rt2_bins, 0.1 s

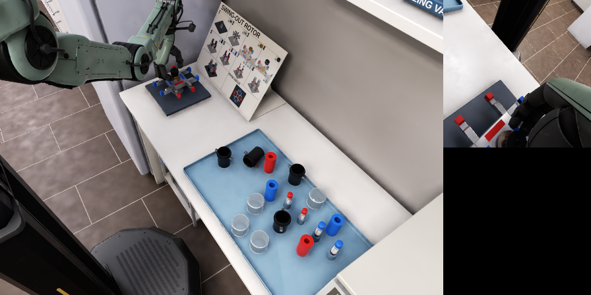R 546 396 119, 33 7 -94, -92 -18 -34, 43, tips 19 25 149, 31 87 150, 8 87 150, -13 48 80. Base. Camera 91 -565 949, 36 51 -79, 81 -59 -2

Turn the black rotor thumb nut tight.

0 128 128 128 128 128 128 167 128 130 128 128 126 128 128 125 128 128 128 128 128 128 128
